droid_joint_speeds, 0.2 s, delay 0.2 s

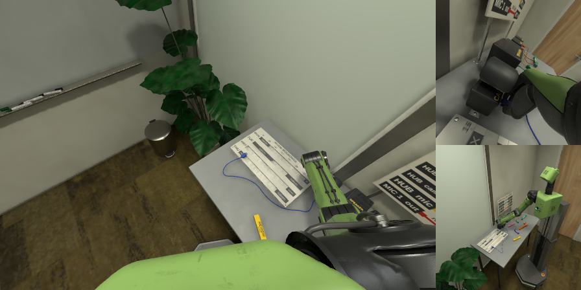R joints 10 28 54 -96 141, 299 -494 38, -1 -9 -100, -89 -46 5, 11, tips 13 34 124, 23 59 125, 6 60 125, -10 43 56. Torso joints 932. Base. Head -9 57. Camera 118 -9 845, 54 -8 -84, -15 -99 0

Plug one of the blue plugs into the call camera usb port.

[-0.09, -0.02, 0.14, -0.06, 0.05, 1.00, 0.000, 0.000, 0.000, 0.000, 0.000, 0.000, 0.000, 0.000, 0.000, 0.000, 0.000, 0.000, 0.000, 0.000, 0.000, 0.00, 0.00, 0.00]
